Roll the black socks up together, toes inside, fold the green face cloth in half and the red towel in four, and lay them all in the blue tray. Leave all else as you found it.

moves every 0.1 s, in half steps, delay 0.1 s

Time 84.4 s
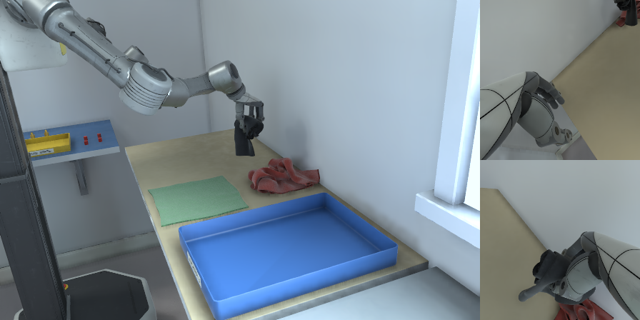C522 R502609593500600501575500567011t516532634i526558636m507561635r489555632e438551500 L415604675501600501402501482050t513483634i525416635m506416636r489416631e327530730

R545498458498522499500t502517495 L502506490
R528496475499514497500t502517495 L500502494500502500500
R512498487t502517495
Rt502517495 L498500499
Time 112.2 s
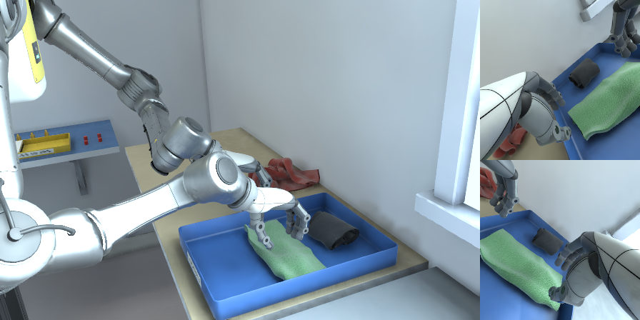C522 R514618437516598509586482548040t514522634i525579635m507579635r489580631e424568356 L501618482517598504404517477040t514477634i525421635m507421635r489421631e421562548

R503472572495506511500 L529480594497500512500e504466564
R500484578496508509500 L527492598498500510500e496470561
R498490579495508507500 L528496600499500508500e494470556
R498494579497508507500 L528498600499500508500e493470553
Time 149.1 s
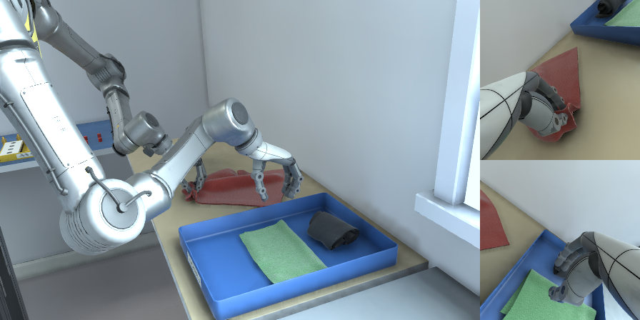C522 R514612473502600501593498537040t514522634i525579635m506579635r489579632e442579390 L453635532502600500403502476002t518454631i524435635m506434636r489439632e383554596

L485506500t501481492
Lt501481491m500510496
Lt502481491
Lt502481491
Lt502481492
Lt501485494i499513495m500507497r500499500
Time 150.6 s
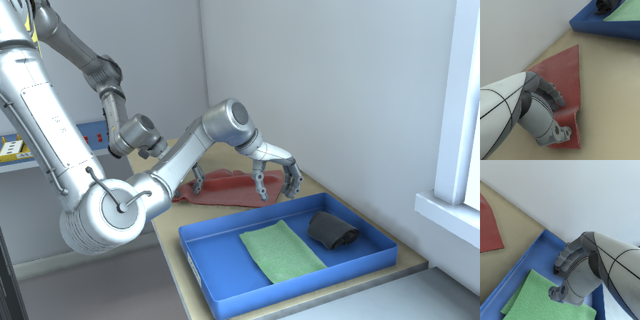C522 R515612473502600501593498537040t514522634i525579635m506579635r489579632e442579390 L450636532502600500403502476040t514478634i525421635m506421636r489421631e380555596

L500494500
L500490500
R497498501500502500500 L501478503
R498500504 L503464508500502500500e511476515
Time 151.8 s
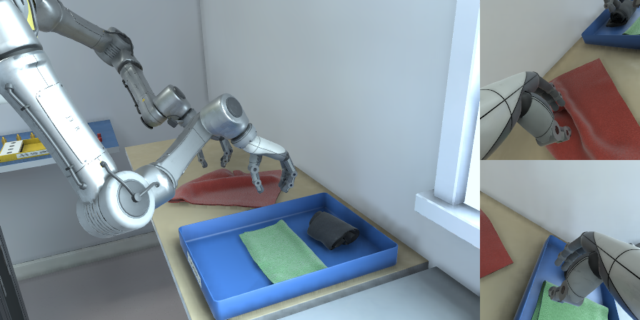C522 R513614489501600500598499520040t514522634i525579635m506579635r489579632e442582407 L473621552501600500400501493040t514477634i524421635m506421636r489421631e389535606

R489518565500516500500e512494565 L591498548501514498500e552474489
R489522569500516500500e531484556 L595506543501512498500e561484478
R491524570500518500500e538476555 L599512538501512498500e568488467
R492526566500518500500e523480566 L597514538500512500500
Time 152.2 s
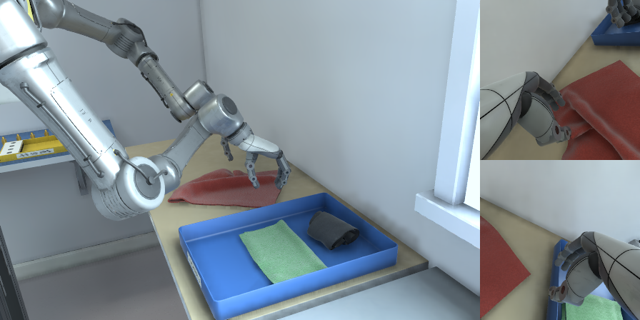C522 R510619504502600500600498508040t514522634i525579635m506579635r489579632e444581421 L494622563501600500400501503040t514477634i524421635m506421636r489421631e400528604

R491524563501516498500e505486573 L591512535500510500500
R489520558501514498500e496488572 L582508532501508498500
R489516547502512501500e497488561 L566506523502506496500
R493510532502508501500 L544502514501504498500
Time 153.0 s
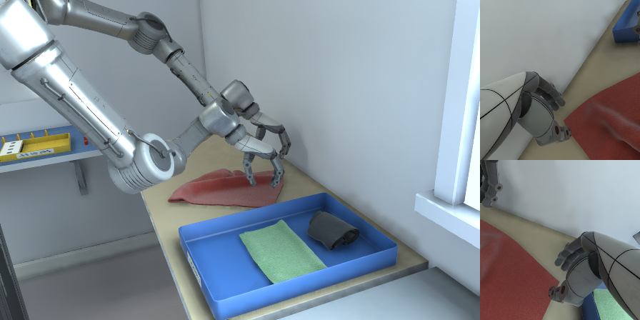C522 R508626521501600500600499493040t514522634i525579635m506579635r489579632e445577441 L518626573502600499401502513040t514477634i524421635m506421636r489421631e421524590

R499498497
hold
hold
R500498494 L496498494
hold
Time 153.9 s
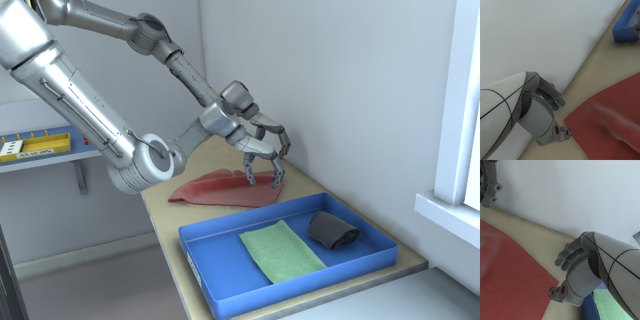C522 R508626520501600500600499493040t514522634i525579635m506579635r489579632e445577441 L518626572502600499401502513040t514477634i524421635m506421636r489421631e421525590

R500528496 L497528497
R500538496 L498538495
R500542496 L498542495
R499540497 L497538497
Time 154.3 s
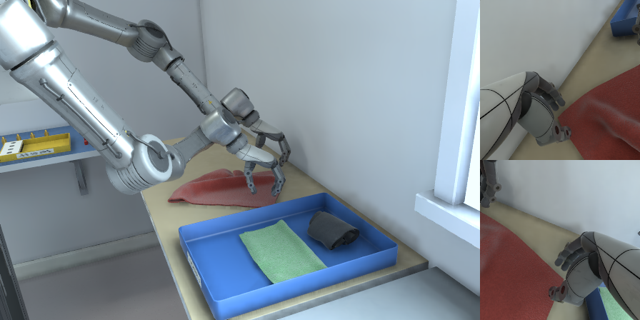C522 R509633520501600500600499493040t514522634i525579635m506579635r489579632e444577441 L518634572502600499401502513040t514477634i524421635m506421636r489421631e421530587

R499530497 L497530497
R499522497 L495522496
R497514497 L497512497
R499508497 L496510498
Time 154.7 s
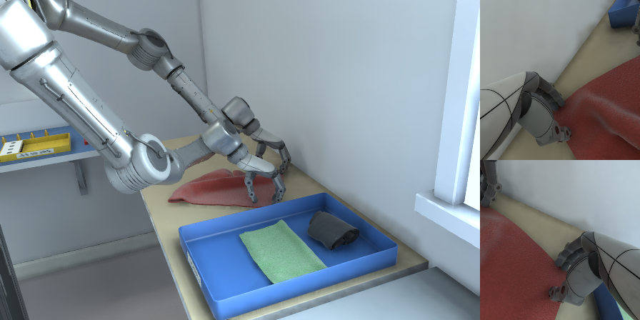C522 R509639520502600500600498493040t514523634i525579635m506579635r489579632e443577443 L518639572502600499401502513040t514478634i524421635m506421635r489421631e422536583

hold
hold
Rt500501500m500498500r500497500 Lt500499501i500501500m500502500r500502500
Rt501504500i500496500m500495500r500494500 Lt501496500i500504500m500505500r500505500
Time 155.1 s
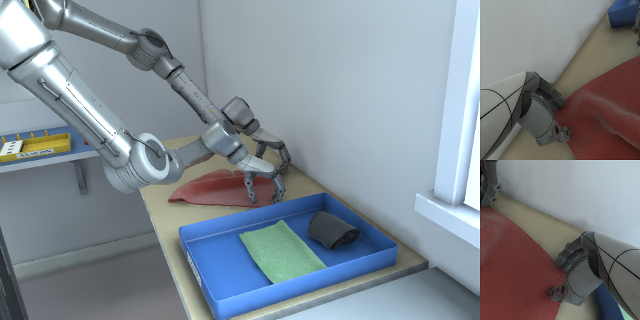C522 R509639520501600500600499493039t514523634i525579635m506578635r489579632e443577443 L518639572502600500401502513040t514478634i524421635m506421635r489421631e422536582

hold
Rm500495500r500494500 Lt501495500i500504500m500505500r500505500
Rt501504500i500496500m500496500r500494500 Li500504500m500505500r500505500
Rm500496500r500494500 L497510497i500504500m500505500r500505500
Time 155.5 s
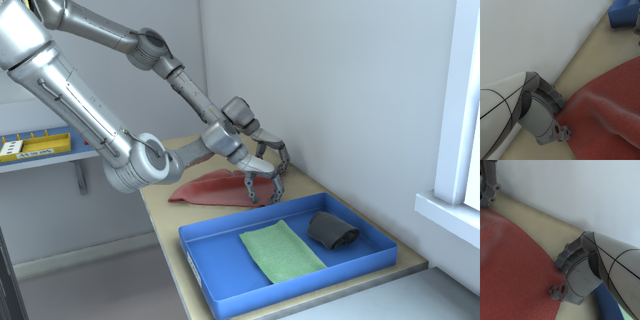C522 R509639520501600500600499493033t514525634i525575635m506573635r489572632e443577443 L518639572502600500401502513034t514476634i524425635m506427635r489427631e423536582

Rt501504500i500496500m500496500r500494499 Lt500501500i500504500m500505500r500505500
Rt501504500i500496500m500496500r500494499 Lt500501500i500504500m500505500r500505500
Rt501504500i500496500m500496500r500494500 Li501504500m500505500r500505500
Rt501505500i500496500m500496500 L497510497500498500500i501504500m500505500r500505500
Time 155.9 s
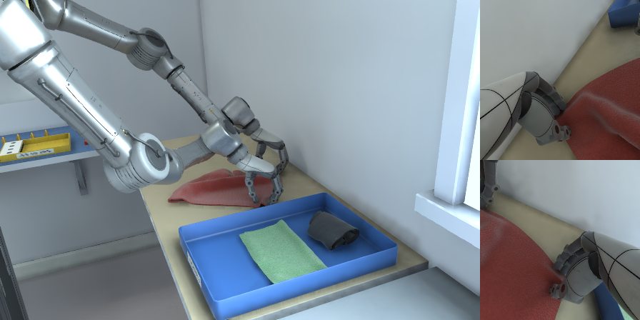C522 R509639520501600500600499493026t515527634i525570635m506568635r489564631e443577443 L518639572502600500401502513028t514477634i524431635m506433635r489434631e423536582

Rt501505500i500496500m500496500r500495500 Lt500499500i500504500m500505500r500505500
Rt501505500i500496500m500496500r500494500 Li500504500m500504500r500505500
Rt501506500i500496500m500496500 Li500504500m500504500r500505500
Rt501506500i500496500m500496500r500495500 Li500503500m500504500r500505500
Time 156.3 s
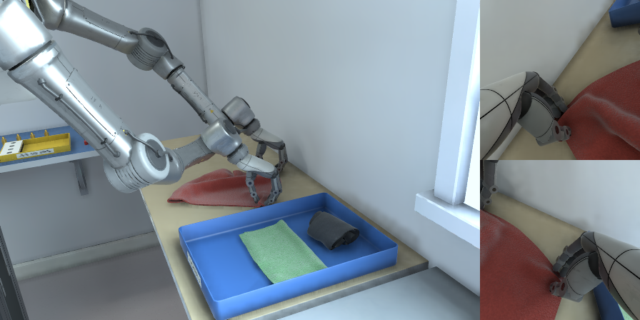C522 R509639520501600500600499493018t515530634i525565635m506563635r489557632e443577443 L518639572501600500401501512023t514477634i525437635m506438635r489440631e423536582

Rt501506500i500496500m500496500r500495500 Li500503500m500504500r500505500
Rt501506500i500496500m500496500 Li500503500m500504500r500505500
Rt501506500i500496500m500496500 Li500503500m500504500r500505500
Rt501507500i500496500m500496500 Li500503500m500504500
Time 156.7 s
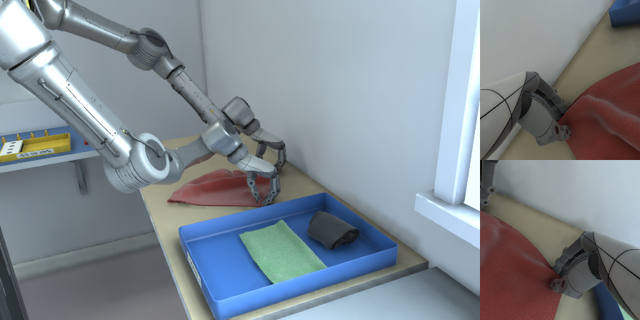C522 R509639520501600500600499493008t516535635i525561635m506558635r489552632e443577443 L518639572501600500401501512018t514477634i525441635m506443635r489446632e423536582

R500508496t500502499i500495500m500495500 Li500503501m500504501
Ri500495500m500494500 Li500503501m500504501
Ri500494499 Li500504500
Rt501504499i500495499m500498499 Lt501494500i500501500m500501500
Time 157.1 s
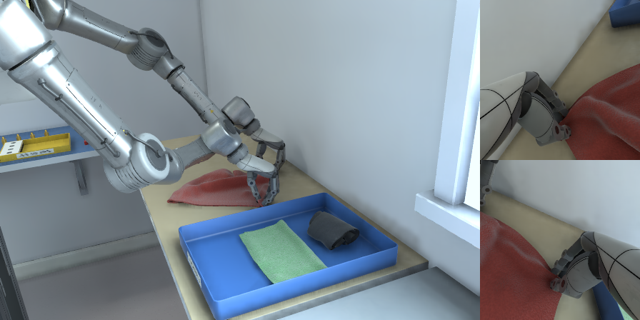C522 R509639520502600500600498493005t516534635i525556636m507554636r489551632e443577443 L518639572502600500401502512013t514477634i524446635m506449635r489449631e423536582

Rt502515496i498494497m500497497 L494510498t502483498i499505498m500502499
Rt503526492i497489495m499494496 Lt503472494i498510496m499506497
R498506495t504533487i496485492m499491495 L496508498t504468490i497514494m499508496
R500498496t504531488i496485493 L497500497t503471490i497513494
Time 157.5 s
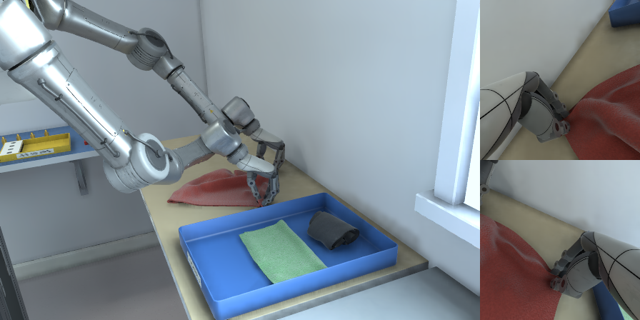C522 R509639520502600500600498493002t516537634i525555635m506555636r489551632e443577443 L518639572501600500401501512002t515469634i524450634m506450635r489449631e423536582

R502488496t503530488 L499490497t503471490i497513494
R500470496t503530488e511496494 L499470497t503471490i498513494
R497452497t503530488i501483493m499489495 L496450498t503471489
R497444497t503530488 L493442495t503470489
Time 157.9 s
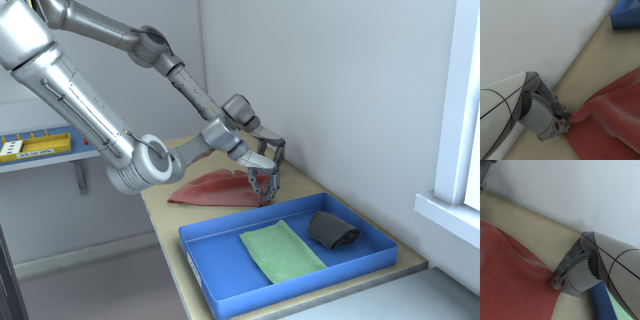C522 R509635520501600500600499493002t516538635i519556635m507555636r489551632e444577442 L518636572502600500401502512001t516467634i525452634m505449636r489449631e422534584

R497444497t504530488 L493444495t503470489i495511494
R499458497t504531487i503482493 L496458498t503470489
R501474498t504531487 L498474499t503470489
R501488498t504531487 L499488497t503471489
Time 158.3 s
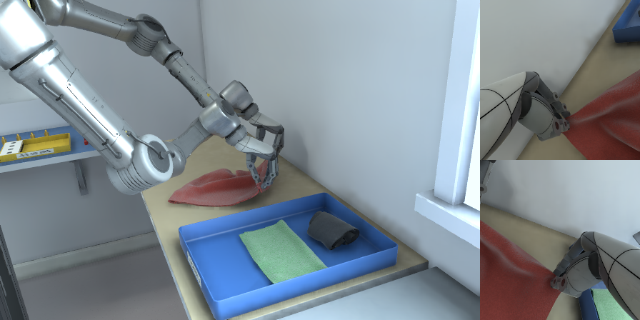C522 R509625520502600500600498493002t516537635i521556636m506555636r489551632e445577440 L517626572502600500401502512001t516466634i525451634m505449636r489449631e420526591

Rt504531487m499489495 Lt503471489
Rt504531487 L497498497t503471489
Rt504531487 Lt503471489
Rt504532487i497482492 Lt503471489
Rt504532487 Lt503471489
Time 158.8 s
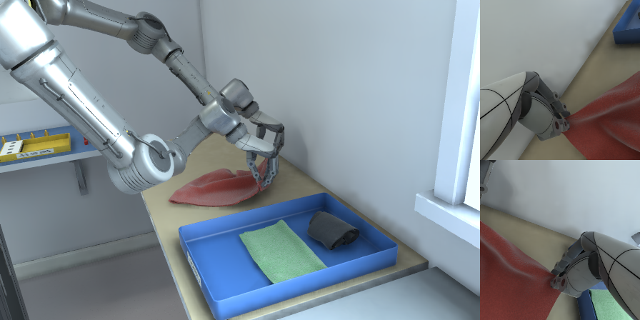C522 R509624520501600500600499493001t516537635i524555636m506555637r489551632e445577441 L518625572502600500401502512001t516466634i525450634m505449636r489449631e420524591

R498500499t504532487m500488494 Lt503471489
Rt504532487 Lt503471489
Rt504532487 Lt503471489
Rt504532487 Lt503471489
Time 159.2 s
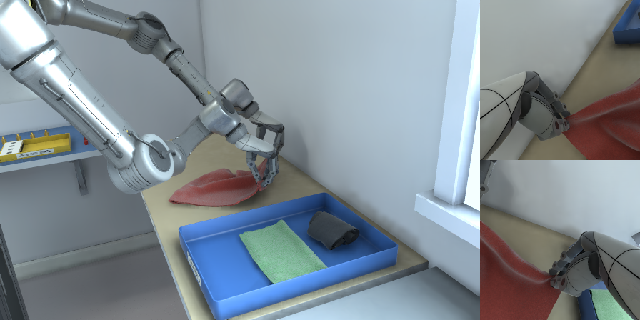C522 R509625520501600500600499493000t516538635i528553635m509555637r489551632e445577441 L518625572502600500401502512001t516466634i525450634m505449636r489449631e421524591

Rt504532487 Lt503471489
Rt504532487 Lt503471489
R496496498501498498500t504532487 L496496498t503471489
R496486500501494498500t504532486 L494486500501502498500t503471489
R496472500500490496500t504532486 L490472503500502496500t503471489
R492454503501484492500t504532486 L487454505499504493500t503471489
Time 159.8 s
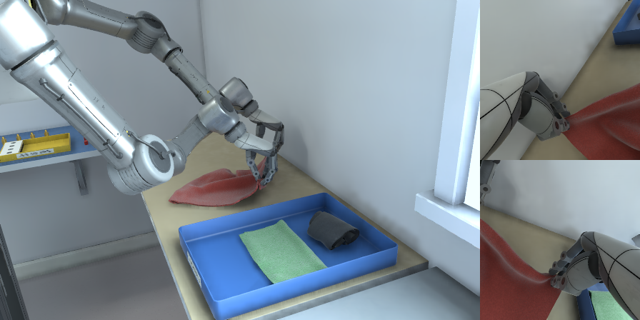C522 R508623521503600500600497496000t517539635i528554636m509555637r489551632e445577440 L517623573503600500401503513001t516466634i525450634m505449636r489449631e420524592

R489438506502478490500t504532486e519496475 L483438510498504488500t503471489
R486426507501472487500t504532486e524494473 L478424512497506486500t503471489
R486420507502470486500t504532486e526492474 L476420516497506486500t503471489
R487416510503470486500t504532486e537484472 L479416515497506486500t503471489
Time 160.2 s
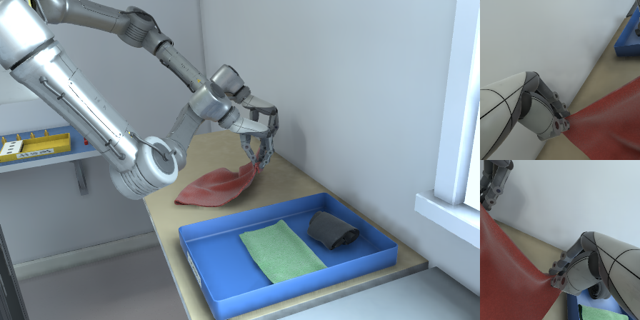C522 R506609523511599502598488514000t517539635i528554636m509555637r489551632e448577435 L514609575512599499402512516001t516466634i525450634m505448636r489449631e411520601

R488416508503472486500t504532486e553470470 L479416513495506487500t503471489
R490412504502478486500t504532486e550470479 L483412510495504485500t503471489
R490408503503486486500t504532486e535476493 L487408505495502485500t503471489
R492404499504492484500t504532486e527480502 L488404504496502483500t503471489
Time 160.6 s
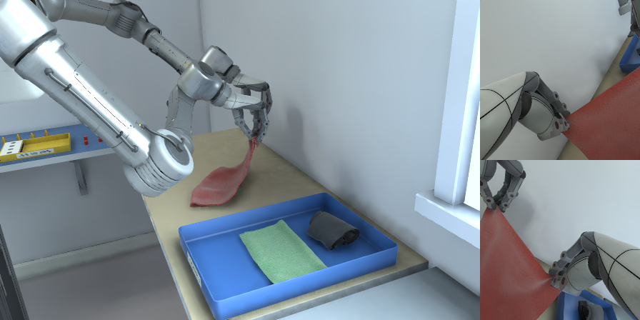C522 R505590525522597507592477531000t517539635i528554636m509555637r489551632e457572429 L511591578522597496404523519000t516466634i525450634m505448636r489449631e399513610

R493398497507496483500t504532486e525480508 L491398501496502483500t503471489
R493398497506500485500t504532486e526478515 L494398500496500483500t503472489i495514493
R495398496504500484500t504532486e527474520 L496396498496500483500t503472489
R495400496505500483500t504532486e526472521 L494398498496502483500t503472489
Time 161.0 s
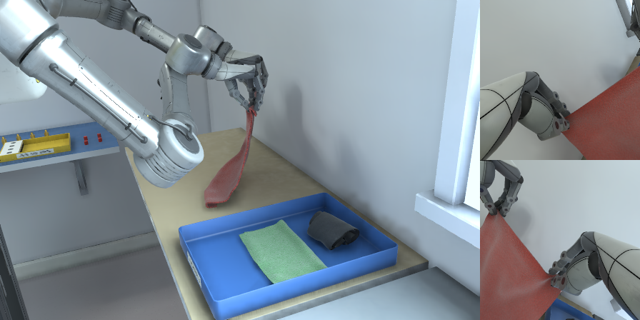C522 R503568525533594512588465531000t517539635i528554636m509555637r489551632e462568430 L509569579534594494408535518001t516466634i525450634m505448636r489449631e390506615

R495400496505500483500t504532486e528470522 L494398498496502483500t503472489
R495406496504500484500t504532486e527470524 L494406498496500483500t503472489
R495418496505500487500t504531486e523472522 L494416498495500485500t503472489
R495442496504500491500t504531486e517478516 L496440498496500490500t503472489
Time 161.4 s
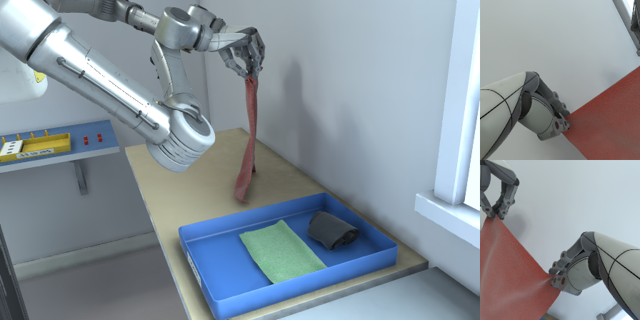C522 R503548525544589516583454530000t517539635i529554636m509555637r489551632e468562435 L509548579545589491413546518001t516466634i525449634m505448636r489449631e383500618

R497462497502500494500t504531486 L499460497499500493500t503472489
R499482497t504531487 L499482497t503472489
Rt504531487 L499494497t503472489
Rt504531487 Lt503472489
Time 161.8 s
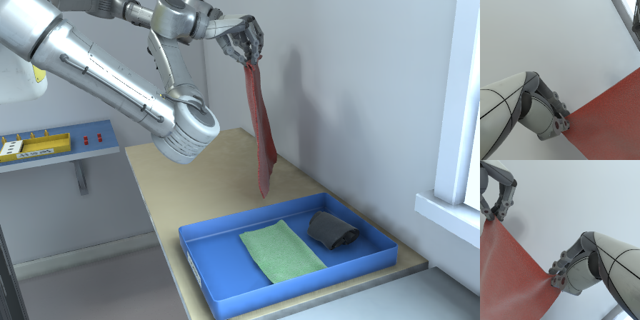C522 R503541525547587517582450529000t517540635i529554636m509556637r489551632e470559437 L509541579549587490415550517001t516465634i525449635m505448636r489449631e381498619

Rt504531487 Lt503472489
Rt504531487 Lt503472489
Rt504531487 Lt503472489
R498498495t504531486i492483492 L500496496t503472489
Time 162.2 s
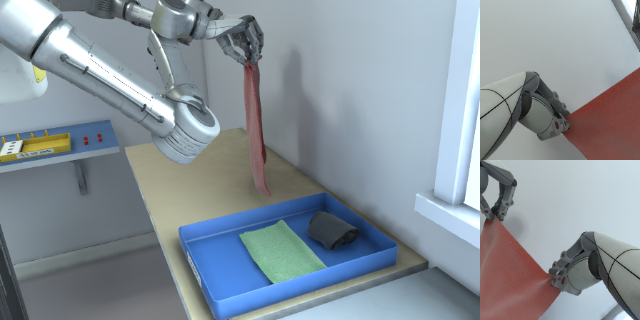C522 R503541525547587517582450529000t517540635i529554636m509556638r489551632e470559437 L509541579549587490415550517001t516465634i525449635m505448636r489449631e381498619

Rt504531486 Lt503472489
R498496495t504531487 Lt503472489
Rt504531487i493481492 Lt503472489
Rt504531487 Lt503472489
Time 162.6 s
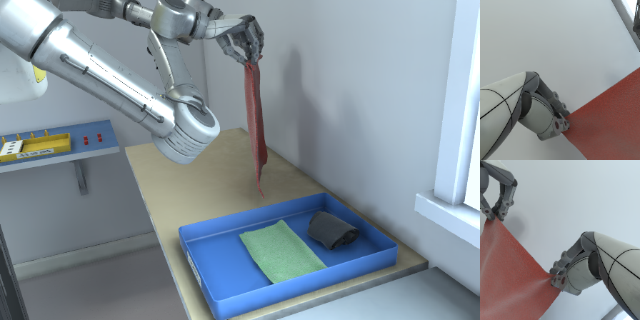C522 R503541525547587517582450529000t517540635i527556636m509556638r489551632e470559437 L509541579549587490415550517001t516465634i525449635m505448636r489449631e381498619

Rt504531487 Lt503472489
Rt504531487 Lt503472489
Rt504531486 Lt503472489
Rt504531486 Lt503472489
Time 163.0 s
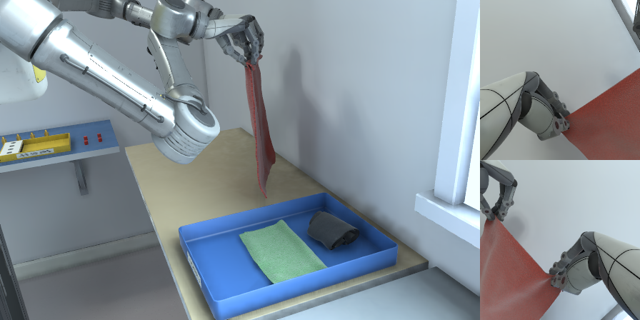C522 R503541525547587517582450529000t517540635i528554636m509556638r489551632e470559437 L509541579549587490415550517001t516465634i525449635m505448636r489449631e381498619

Rt504531486 Lt503472489
Rt504531486 Lt503472489
Rt504531487 Lt503472489
Rt504531487 Lt503472489
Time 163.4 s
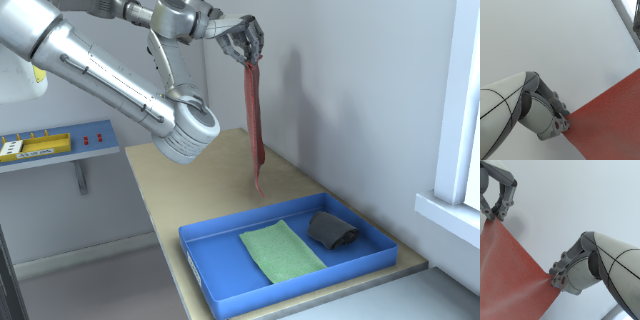C522 R503541525547587517582450529000t517540635i528554636m509556638r489551632e470559437 L509541579549587490415550517001t516465634i525449635m505448636r489449631e381498619

Rt504531486 Lt503472489
Rt504531486 Lt503472489
Rt504531486 Lt503472489
Rt504531486 Lt503472489
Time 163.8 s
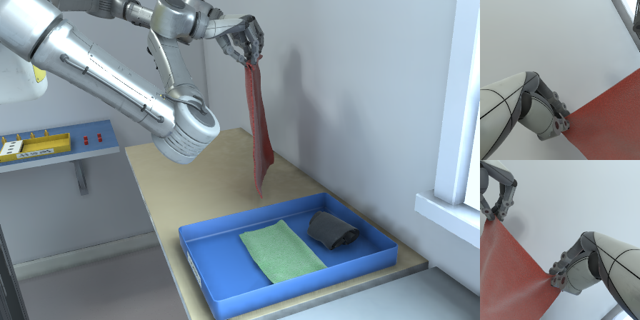C522 R503541525547587517582450529000t517540635i528554636m509556638r489551632e470559437 L509541579549587490415550517001t516465634i525449635m505448636r489449631e381498619

Rt504531487 Lt503472489
Rt504531487 Lt503472489
Rt504531486 Lt503472489
Rt504531486 Lt503472489
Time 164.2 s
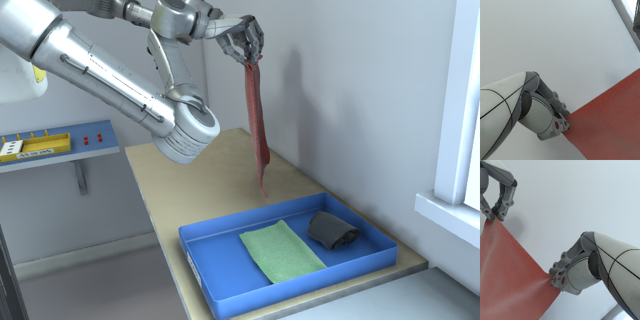C522 R503541525547587517582450529000t517540635i528554636m509556638r489551632e470559437 L509541579549587490415550517001t516465634i525449635m505448636r489449631e381498619

Rt504531486 Lt503472489
Rt504531487 Lt503472489
Rt504531487 Lt503472489
Rt504531486 Lt503472489
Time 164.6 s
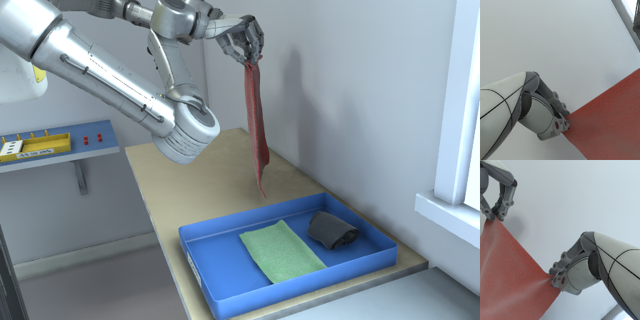C522 R503541525547587517582450529000t517540635i528554636m509556638r489551632e470559437 L509541579549587490415550517001t516465634i525449635m505448636r489449631e381498619

R498500495t504531486 L499498497t503472489
R500508496t504531486 L499506497t503472489
R499518497499500502500t504531487 L499518497501500503500t503472489
R492532499498500504500t504531487 L490532498502500505500t503472489
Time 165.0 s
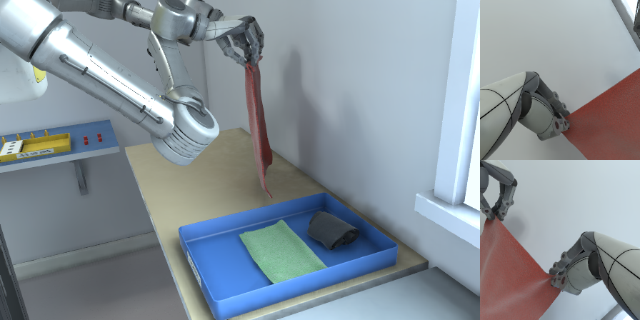C522 R503542525547587517582450529000t517540635i528554636m509556638r489551632e470560437 L509542579549587490415550517001t516465634i525449635m505448636r489449631e381499618

R478542500497500507500t504531486 L479542498501500507500t503472489
R462550502496500509500t504531486e477522499 L462550502502500512500t503472489
R449552503495500511500t504531486e472522504 L449552503504500512500t503472489
R445554503495500513500t504531486e467526506 L445554503504500512500t503472489
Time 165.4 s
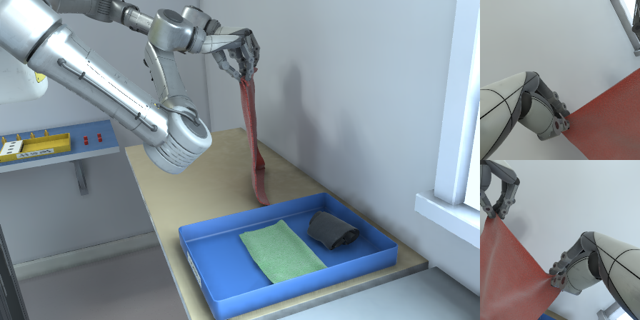C522 R497552526542590515585456530000t517540635i528554636m509556638r489551632e466564436 L504552580543590491412544518001t516466634i525449635m505448636r489449631e379501619

R445556503497500514500t504531486e465528505 L445558503503500514500t503472489
R445560503497498514500t504532486 L446560504501500513500t503472489e479498504
R447560502495498511500t504532486 L446560504502500512500t503472489
R446562504495500511500t504532486 L446560504504500512500t503472489
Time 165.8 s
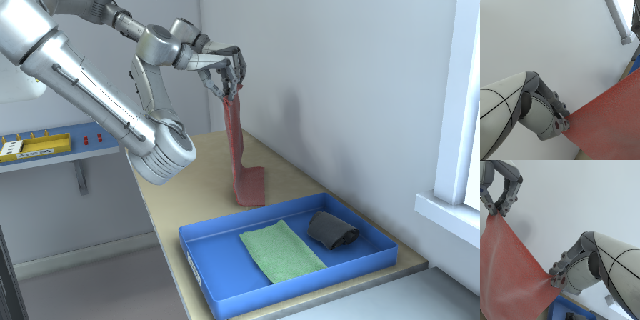C522 R485565527533594512588465532000t517539635i528554636m509555637r489551632e458570437 L491566581535594493408535518001t516466634i525449634m505448636r489449631e373502620

R446560504495500511500t504532486 L445560503503500514500t503472489
R445558503495500511500t504532486 L445560503502500512500t503472489
R444560505497500512500t504532486e464522503 L445560503502500512500t503472489
R444558505497500512500t504532486e467520502 L444558505502502512500t503472489
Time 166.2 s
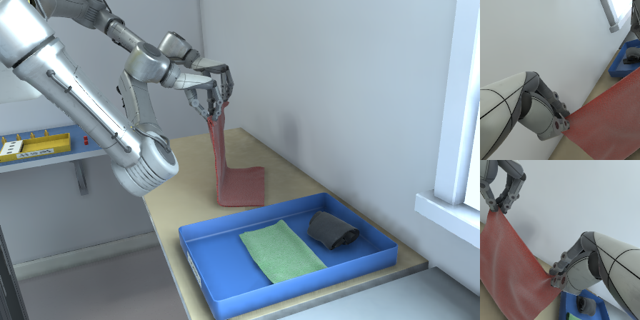C522 R473579528525596509591473532000t517539635i528554636m509555637r489551632e449576437 L479579582526596495406527519001t516466634i525449634m505448636r489449631e367504620

R445556503496500509500t504532486e465518501 L444556505503502510500t503472489
R443558502496498509500t504532486e462518502 L444556505503500510500t503472489
R442556504498498510500t504532486e461518501 L444556505503500510500t503471489
R446550504498500510500t504532486e464516503 L446552504503500510500t503471489
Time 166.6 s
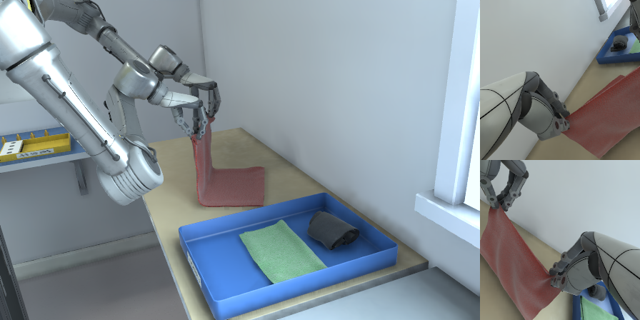C522 R461592530519598506592480533000t517539635i528554636m509555637r489551632e441580437 L467592583519598496404520519001t516466634i525450634m505448636r489449631e361508620

R452546502497500507500t504532486e469512502 L451544504501500507500t503471489
R465534501498500506500t504532486e478508502 L464532503502500505500t503472489
R476520501t504532486 L478522502t503472489
R487508499t504532486 L489510500501500503500t503471489
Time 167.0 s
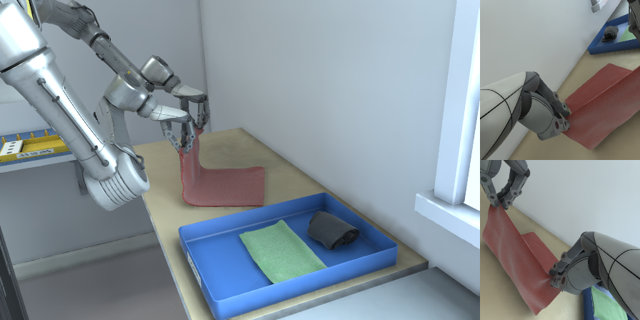C522 R452601531514599505593485533000t517539635i528554636m509555637r489551632e434583437 L458601584515599497403515520001t516466634i525450634m505448636r489449631e356512620

R497502497t504532486 Lt503471489
Rt504532486 Lt503471489
Rt504532486 Lt503472489
Rt504532486 Lt503472489
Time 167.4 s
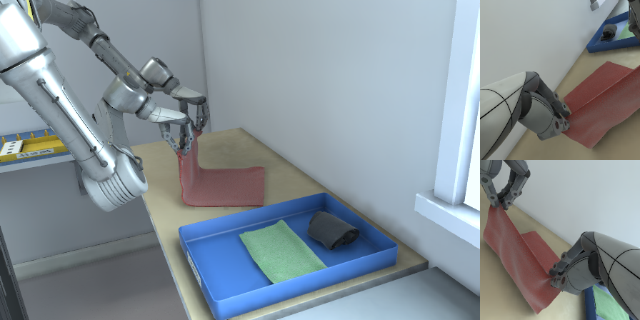C522 R451602531514599505593485533000t517539635i528554636m509555637r489551632e433583437 L457602585514599497403514520001t516466634i525449634m505448636r489449631e356512620

Rt504532486 Lt503472489
Rt504532486 Lt503471489
Rt504532486 Lt503471489
Rt504532486 Lt503472489
Rt504532486 Lt503472489
Rt504532486 Lt503472489
R502500494t504532486 L502498496t503472489
R512502492500502500500t504532486 L511500494500498500500t503472489
